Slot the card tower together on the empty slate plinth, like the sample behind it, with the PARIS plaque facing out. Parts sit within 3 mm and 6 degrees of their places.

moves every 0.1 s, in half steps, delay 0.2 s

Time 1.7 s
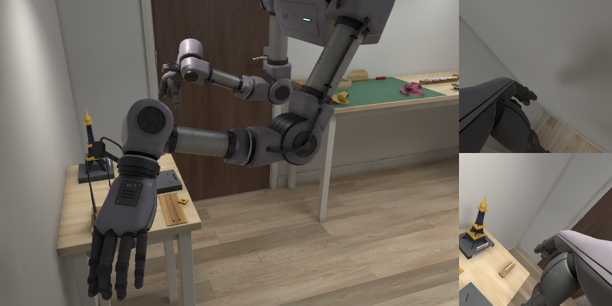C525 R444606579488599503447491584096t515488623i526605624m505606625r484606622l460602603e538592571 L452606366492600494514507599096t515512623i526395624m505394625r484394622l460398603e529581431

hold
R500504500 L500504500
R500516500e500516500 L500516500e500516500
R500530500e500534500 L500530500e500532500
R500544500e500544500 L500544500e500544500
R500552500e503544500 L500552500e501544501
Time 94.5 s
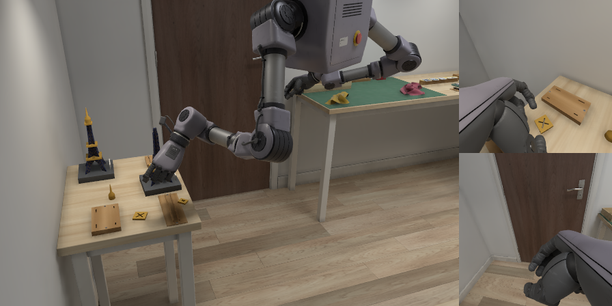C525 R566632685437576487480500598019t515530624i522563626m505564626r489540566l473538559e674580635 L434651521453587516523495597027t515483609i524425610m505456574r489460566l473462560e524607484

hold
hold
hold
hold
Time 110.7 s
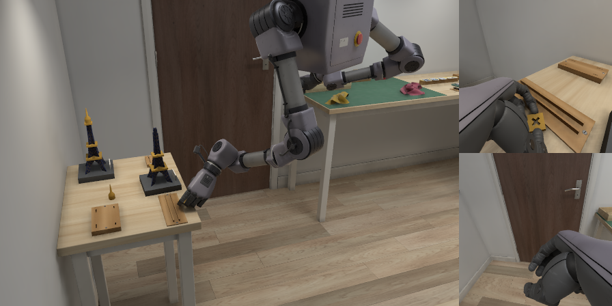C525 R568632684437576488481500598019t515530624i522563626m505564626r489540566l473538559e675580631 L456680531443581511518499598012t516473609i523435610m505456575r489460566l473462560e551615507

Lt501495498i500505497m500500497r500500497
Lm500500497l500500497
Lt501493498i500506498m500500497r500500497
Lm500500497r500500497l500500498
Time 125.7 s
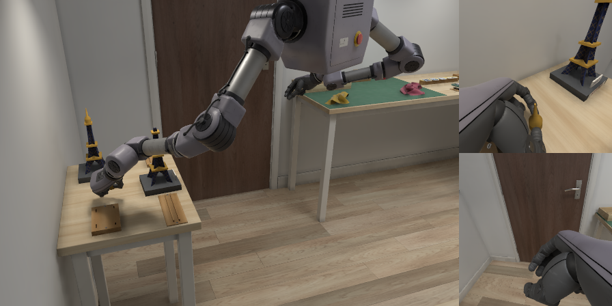C525 R568632684437576488481500598019t515530624i522563626m505564626r489540566l473538559e675580631 L395669540509583555600492496008t515471608i522440610m505455563r488457556l472460551e487598486

L547420528500478500500
L551412532500476500500
L554408532500474500500
L554406532500474500500
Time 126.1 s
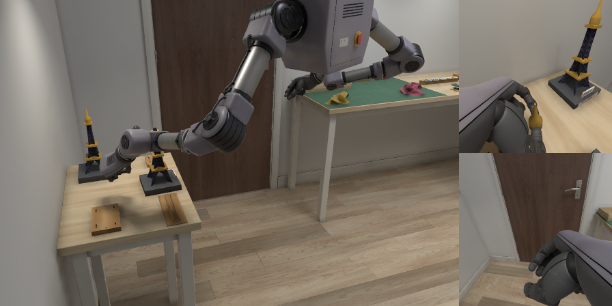C525 R568632684437576487481500598019t515530624i522563626m505564626r489540566l473538559e675580631 L403656545502583555599492509008t515471608i522440610m505455563r488457556l472460551e493593476

L554406532500474500500
L554408532500474500500
L555412534500474500500
L554426532500474500500
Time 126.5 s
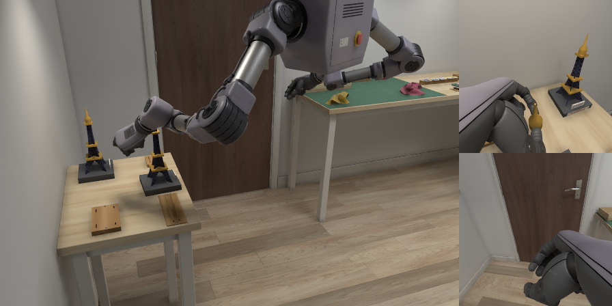C525 R568632684437576487481500598019t515530624i522563626m505564626r489540566l473538559e675580631 L414636551491584554596493528008t515471608i522440610m505455563r488457556l472460551e493584468

L555444534499474499500
L551466532499478499500
L542484529499482499500
L527498518499486499500
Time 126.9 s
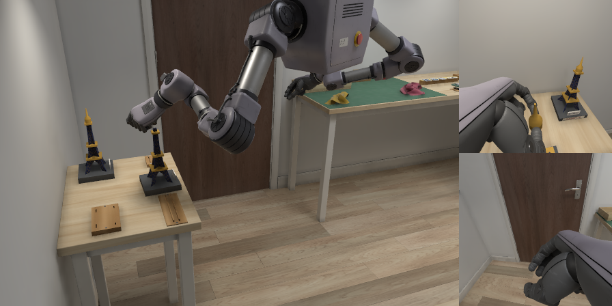C525 R568632683437576488481500598019t515530624i522563626m505564626r489540566l473538559e675580630 L425619558479583551588493547008t515471608i522440610m505455563r488457556l472460551e501598477

L518506514499492499500
L510506508499496499500
L504504502
hold
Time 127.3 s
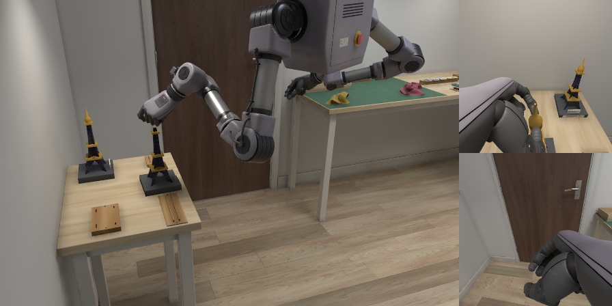C525 R568632684437577488481500598019t515530624i522563626m505564626r489540566l473538559e675580630 L432618562475584548583493556008t515471608i522440610m505455563r488457556l472460551e515615500

hold
L499506501t503492498
L499512501
L500520500
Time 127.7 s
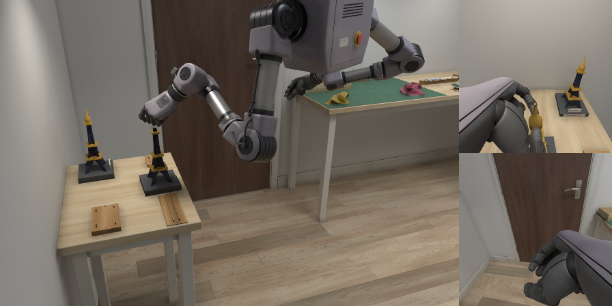C525 R568632684437576488481500598019t515530624i522563626m505564626r489540566l473538559e675580631 L432618562475584548582493556008t515471608i522440610m505455563r488457556l472460551e516616502

L500526500
L500526500
L500524500
L500520500
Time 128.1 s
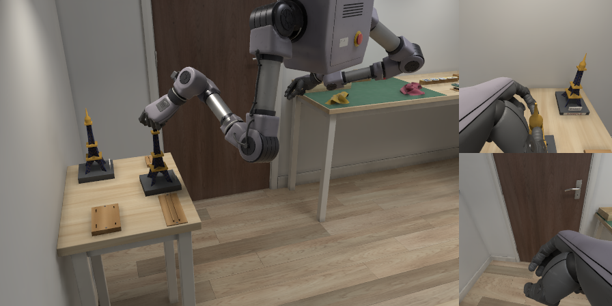C525 R568632684437577488481500598019t515530624i522563626m505564626r489540566l473538559e675580631 L432622562475584548582493556008t516471608i522440610m505455563r488457556l472460551e518616502

L499516501
L499510501
L500506500
hold
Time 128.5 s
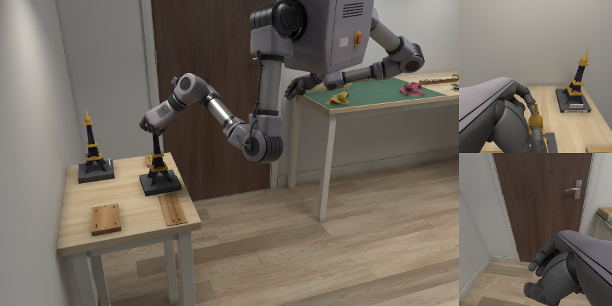C525 R568632684437577488481500598019t515530624i522563626m505564626r489540566l473538559e675580631 L432627562475584548582493556008t516471608i522440610m505455563r488457556l472460551e521617502

hold
Lt501494498i500507497
L500502500t500498499i500502499
L500500500500500500500t500501500i500499500
hold
Lt500501500i500499500
Lt500501500i500499500
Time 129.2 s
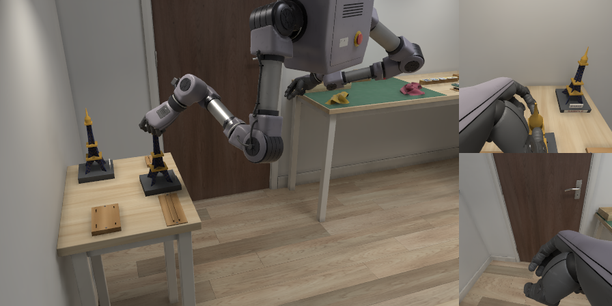C525 R568632684437576488481500598019t515530624i522563626m505564626r489540566l473538559e675580631 L432627562474584548582493556010t516472608i522439610m505455563r488457556l472460551e521617502

Lt500503500i500497500
Lt500508502i501491500m500501503r500501503l500501502
Lt500506500i501493500m500501507r500501505l500501504
Lt500502500m500502507r500501505l500501504
Li500498500m500500506r500501505l500501505
L500494497t499502500i500496500m500500505r500501505
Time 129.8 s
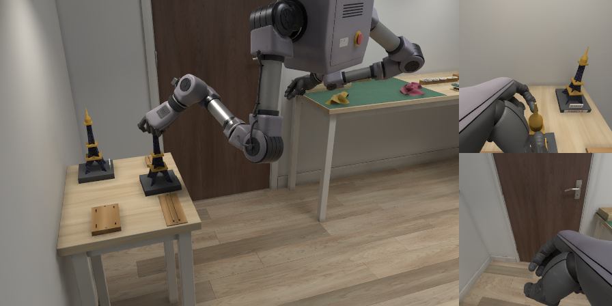C525 R568632684437576488481500598019t515530624i522563626m505564626r489540566l473538559e675580631 L432627562474584548582493556020t516479609i523431610m505457566r488458558l472461553e521617502

L502488493t500506500i501492500r500501504l500501503
L505478485t500509505i501490505l500501502
L508468479t500510508i501491507
L508460474i500494506
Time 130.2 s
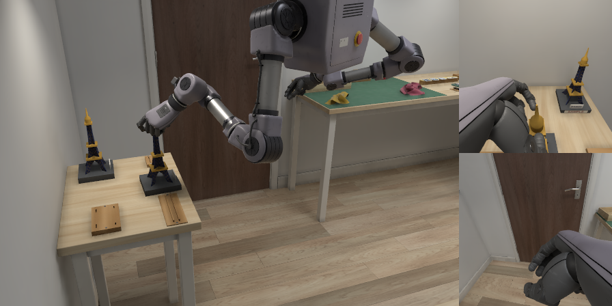C525 R568632684437576488481500598019t515530624i522563626m505564626r489540566l473538559e675580631 L432626562474584548582493556024t515481609i523426610m505457573r489459565l473462558e520616501

L509454471
L510456472r500500501
L508464476
L506474483
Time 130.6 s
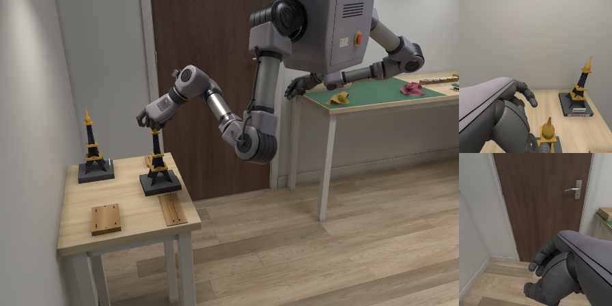C525 R568632684437576487481500598019t515530624i522563626m505564626r489540566l473538559e675580631 L434618557474584548582493556039t515491616i524417617m505457574r489460565l473462559e513609488

L503484492
L503494497
hold
L500500500
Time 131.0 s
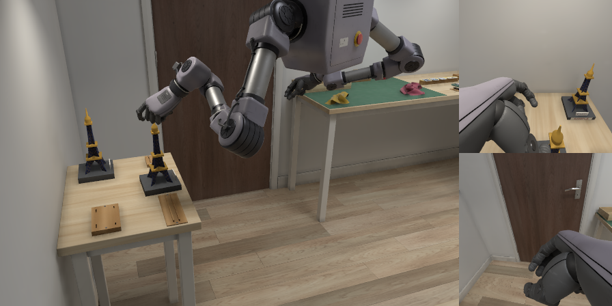C525 R568632683437576487481500598019t515530624i522563626m505564626r489540566l473538559e675580631 L435612553474584548582493556039t515491617i524417617m505457574r489460566l473462559e504597474

hold
hold
hold
R500490500e500490500 L500490500e497486494
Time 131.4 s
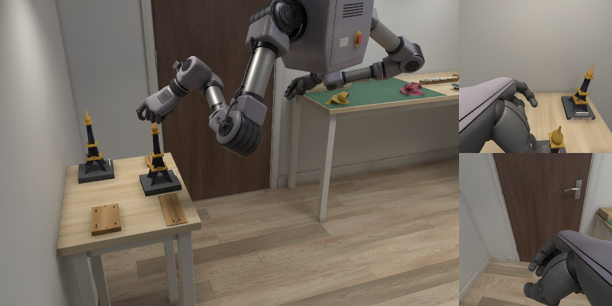C525 R568632684437576487481500598019t515530624i522563626m505564626r489540566l473538559e675580631 L435611553474584548582493556039t515491617i524417617m505457574r489460566l473462559e503596473

R500476500e500476500 L500476500e497470494
R500460500e503456506 L500460500e495454494
R501450501e506438522 L500452500e486444491
R500448500e507434523 L500448500e486442491
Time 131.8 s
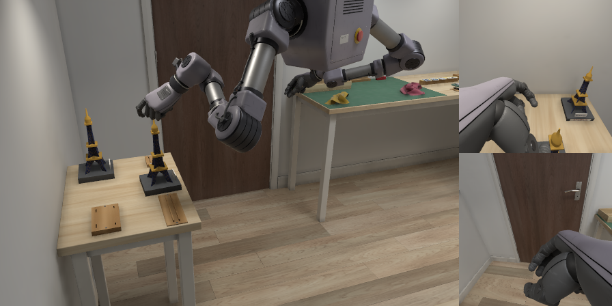C525 R567629684437576488481500598019t515530624i522563626m505564626r489540566l473538559e675577631 L435608553474584548582493556039t515491617i524417617m505457574r489460566l473462559e502592473

R500456500e502450509 L500456500e494452497
R501460499e500458500 L500458500e500458500
R500462500e500460500 L500462500e501460499
R500466500e496472487 L500466500e508468503
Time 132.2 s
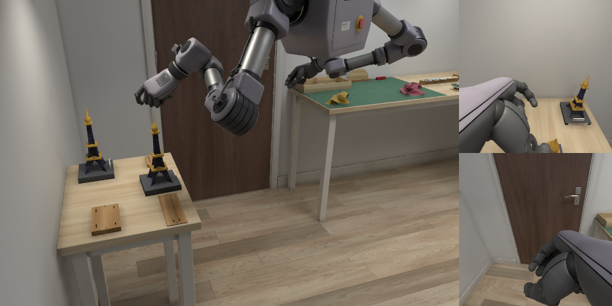C525 R567618684437576487481500598019t515530624i522563626m505564626r489540566l473538559e676565635 L435597553475584548582493556039t515491616i524417617m505457574r489460566l473462559e500581471

R500480500e492496470 L500480500e522486512
Re494506476
R500500500
hold
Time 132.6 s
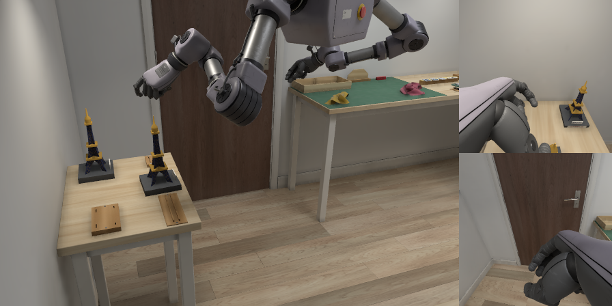C525 R568612684437576487481500598019t515530624i522563626m505564626r489540566l473538559e676560631 L435591552475584548582493556039t515491616i524417617m505457574r489460566l473462559e502575473

hold
hold
hold
hold
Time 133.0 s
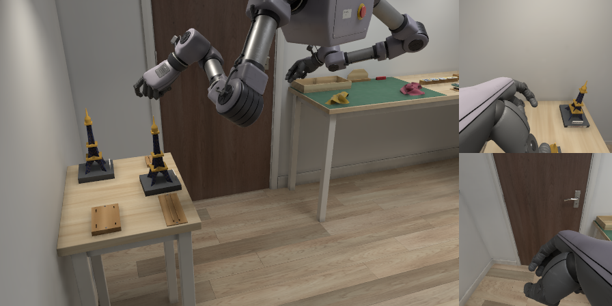C525 R568612684437577488481500598019t515530624i522563626m505564626r489540566l473538559e675560631 L435592553474584548582493556039t515491616i524417617m505457574r489460566l473462559e503576473

hold
hold
hold
hold
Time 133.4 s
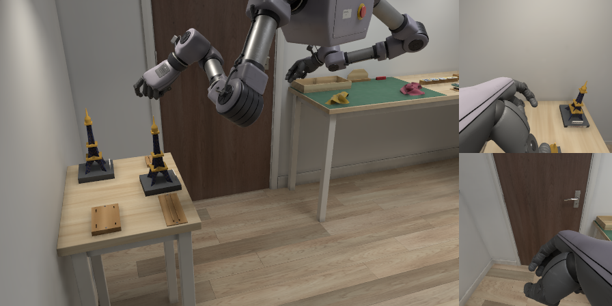C525 R568612684437577488481500598019t515530624i522563626m505564626r489540566l473538559e675560631 L435592553474584548582493556039t515491616i524417617m505457574r489460566l473462559e503576473

hold
hold
hold
hold
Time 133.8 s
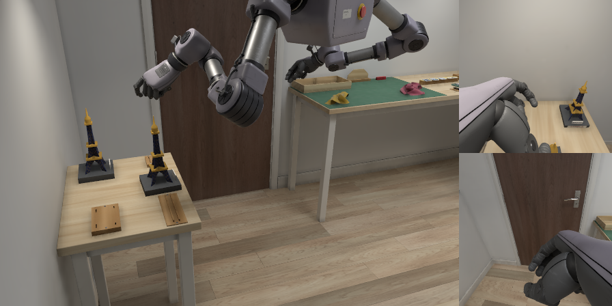C525 R568612684437577488481500598019t515530624i522563626m505564626r489540566l473538559e675560631 L435592553474584548582493556039t515491616i524417617m505457574r489460566l473462559e503576473

done
